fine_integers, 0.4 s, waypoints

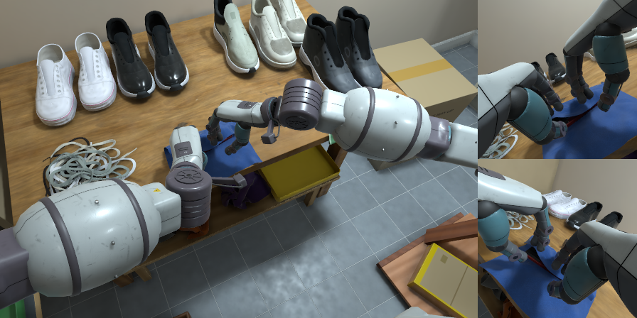R 634 31 821, 5 30 -95, 89 42 18, 23, tips 21 36 153, 30 80 154, 6 80 154. L 630 111 827, 38 -17 -91, -91 9 -40, 22, tips 21 -37 153, 30 -79 155, 6 -79 155. Base. Camera 169 220 1495, 50 -25 -83, -43 -90 1
63424,3076,82101,-15777,-25515,-4304,2311,2146,3622,15309,2988,7950,15431,568,7997,15420,63017,11076,82745,-19237,21765,-5802,2159,2140,-3711,15319,2952,-7904,15452,559,-7916,15458,0,0,0

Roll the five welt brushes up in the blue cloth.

60867,976,81446,-17994,-25915,-5066,5556,2140,1844,15311,2989,9706,15433,566,9753,15422,60266,11653,81673,-18458,21880,-5505,5435,2135,-1905,15322,2954,-9650,15454,557,-9692,15459,8,4,1
